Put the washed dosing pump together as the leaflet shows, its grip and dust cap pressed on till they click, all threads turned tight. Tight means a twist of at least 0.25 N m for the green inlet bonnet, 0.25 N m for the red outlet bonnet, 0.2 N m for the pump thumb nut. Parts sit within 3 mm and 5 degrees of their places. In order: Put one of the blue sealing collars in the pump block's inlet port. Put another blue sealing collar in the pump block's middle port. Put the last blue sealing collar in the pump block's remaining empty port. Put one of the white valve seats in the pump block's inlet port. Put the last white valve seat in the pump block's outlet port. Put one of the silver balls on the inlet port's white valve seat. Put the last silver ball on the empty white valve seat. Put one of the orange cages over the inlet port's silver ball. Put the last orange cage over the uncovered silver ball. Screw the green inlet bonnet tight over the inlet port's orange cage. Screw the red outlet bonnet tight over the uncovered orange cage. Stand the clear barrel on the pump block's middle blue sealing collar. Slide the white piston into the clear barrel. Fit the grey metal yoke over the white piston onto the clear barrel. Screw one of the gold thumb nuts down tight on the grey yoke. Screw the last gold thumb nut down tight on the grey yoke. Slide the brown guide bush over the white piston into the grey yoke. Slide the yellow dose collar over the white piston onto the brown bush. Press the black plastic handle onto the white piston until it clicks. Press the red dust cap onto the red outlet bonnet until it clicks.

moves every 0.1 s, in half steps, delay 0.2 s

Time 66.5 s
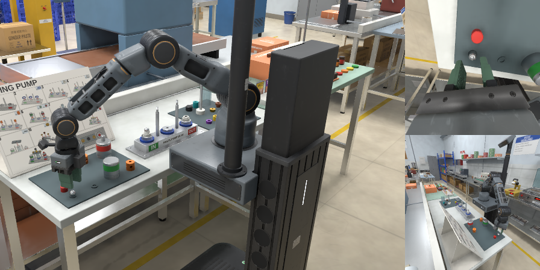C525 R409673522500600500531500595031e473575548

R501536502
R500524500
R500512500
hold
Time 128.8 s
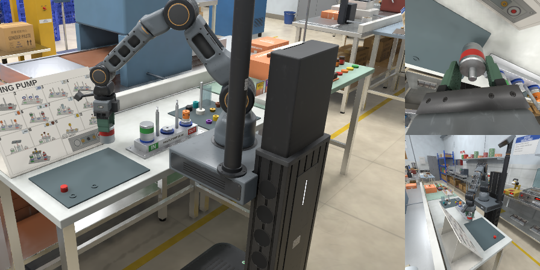C525 R425650593500600500499500600051e492550581

R575398557500434500500
R577400559502434499500
R578404560502432499500
R579422562500432500500
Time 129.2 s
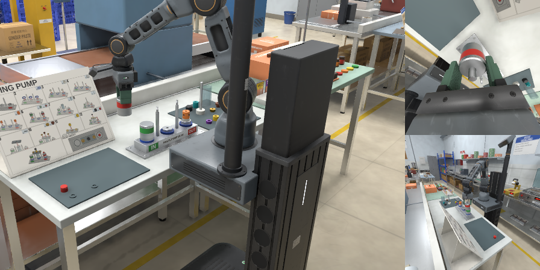C525 R443626607500600500447500585051e513541581

R582448565500432500500
R583474566502430499500
R585490565502432499500
R585498565502434499500
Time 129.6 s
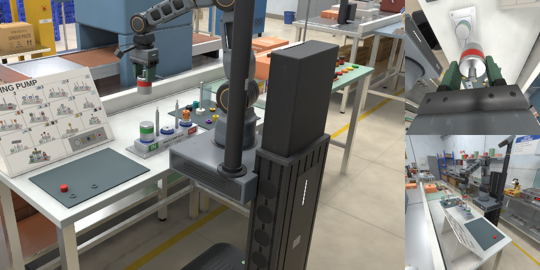C525 R458617619499600500416499554051e527538579

R583498566502436499500
R582500565502438499500
R582502565500438500500
R578512560500442500500
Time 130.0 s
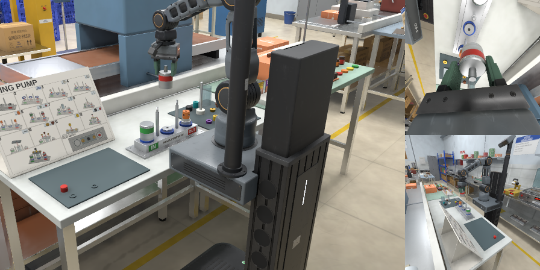C525 R476617633500600500400500509051e532537577

R567530553502450499500
R546558537502466499500
R527580520500480500500
R510590510500490500500
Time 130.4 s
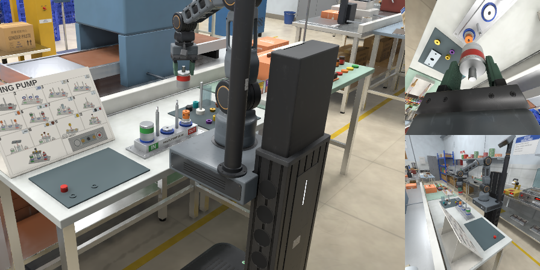C525 R490624644499600500404500474051e531537579

R504588505
R501566502
R502540499
R500518497
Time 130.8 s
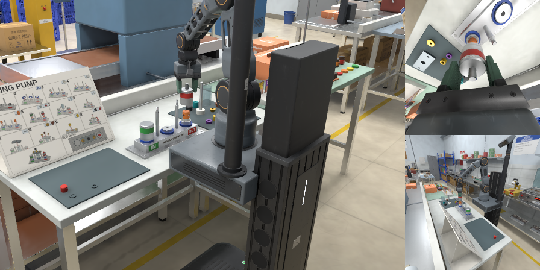C525 R491642645500600500405500469051e526539588

hold
R500498500
hold
hold
R498500501
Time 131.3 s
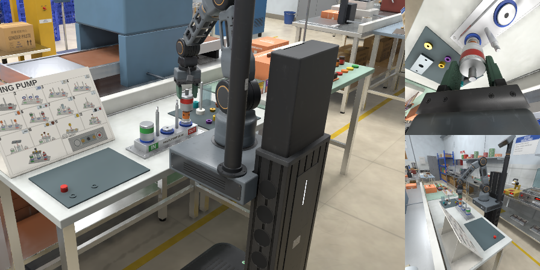C525 R491644645499600500405500470051e525539590

R498504501
R498506501
R500506500
R500508500
R500514500
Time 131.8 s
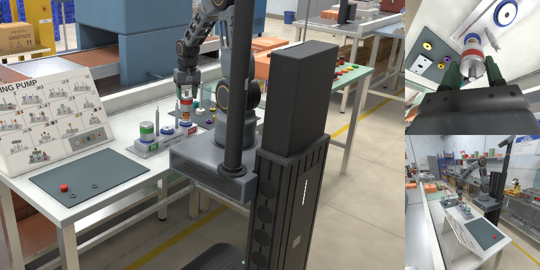C525 R491646645499600500405500470051e524540591

R500528500
R500540500
R500540500
R500532500
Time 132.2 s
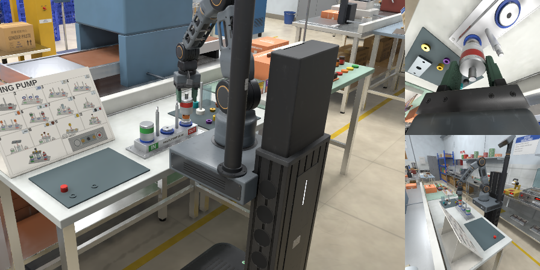C525 R491651645500600500405500470051e522541595

R500522497
R500514497
R500506500
hold
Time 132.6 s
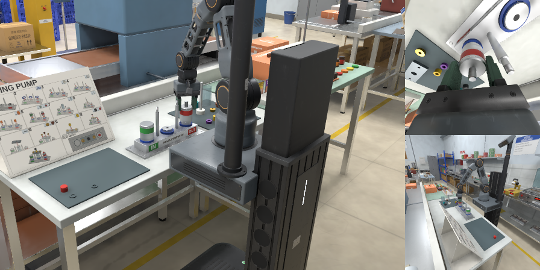C525 R491658645500600500405500470051e519543599

hold
R500500500500546500500
R500500500500592500500
R498500501500608500500
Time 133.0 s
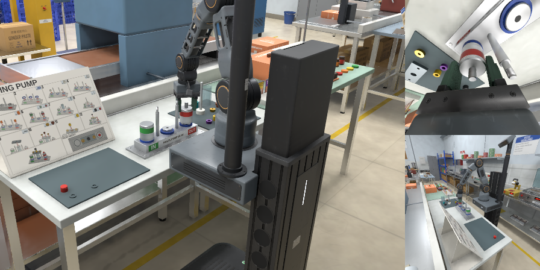C525 R491658645500600500400500492051e519543599

R498500501500612500500
R498500501500612500500
R498500501500612500500
R498500501500612500500
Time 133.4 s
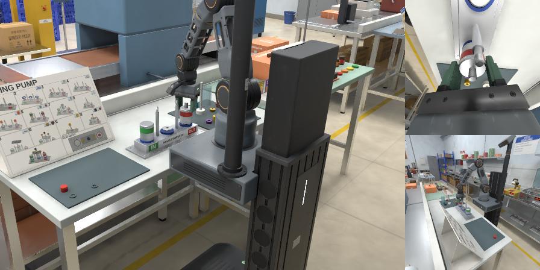C525 R491658645500600500420500560051e519543599

R498500501500612500500
R500500503501610502500
R500500503501612502500
R500500503501612502500
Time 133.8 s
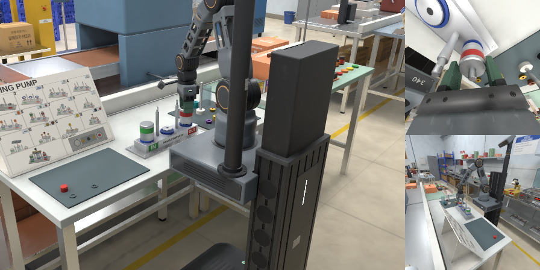C525 R491658645500600500490500600051e519543599

R500500503501614502500
R500500503501612502500
R500500503501610502500
R501500502501610502500
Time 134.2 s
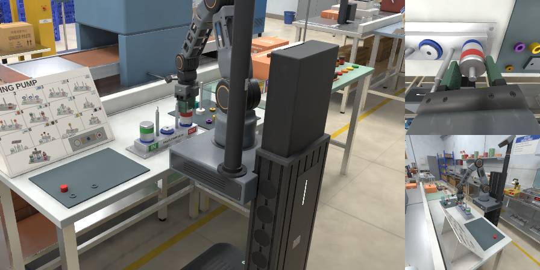C525 R491658645500600500575500566051e519543599

R501500502501610502500
R501500502501612502500
R501500502500612500500
R500500500500612503500
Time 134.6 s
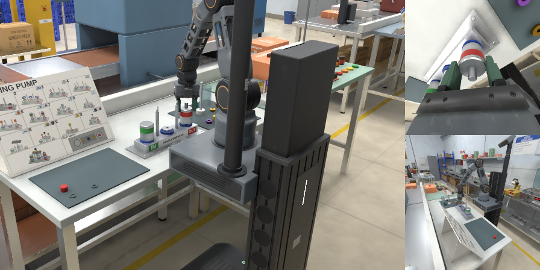C525 R491658645500600501599500490051e519543599

R500500500500612503500
R500500500501612502500
R501500502501612502500
R501500502501612502500
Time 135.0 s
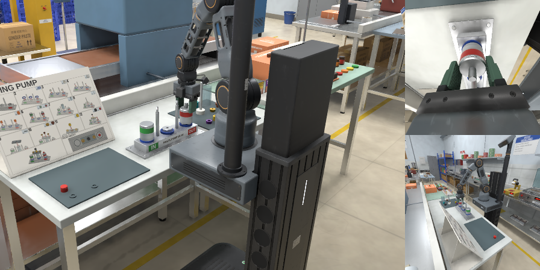C525 R491658645500600500560500420051e519543599

R500500500501612502500
R500500500501610502500
R500500500501610502500
R500500500501610502500
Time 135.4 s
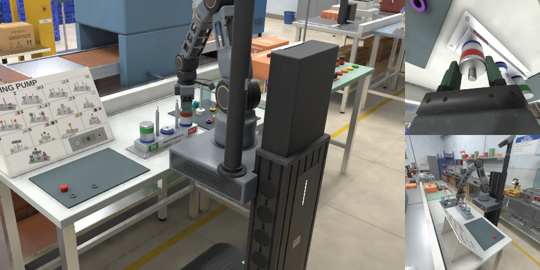C525 R491659645500600500490500400051e519543599

R500502500501602502510
R500502500500566500504
hold
hold
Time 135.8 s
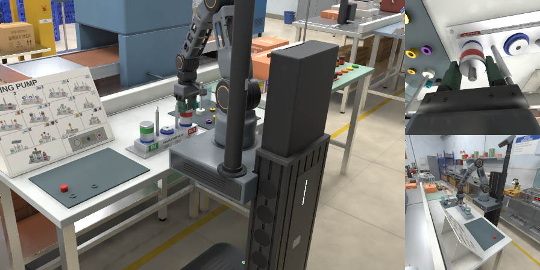C525 R491659645500600500429500429051e519543600

hold
hold
R500500500500492500500
R501500502500454500500
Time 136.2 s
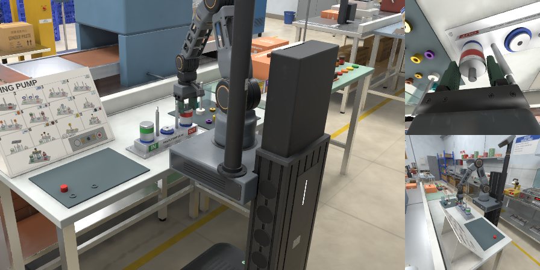C525 R491659645500600500429500430055e519543600

R501498502500412500500
R501498502500392500500
R500498500501390502500
R500500500500388500500
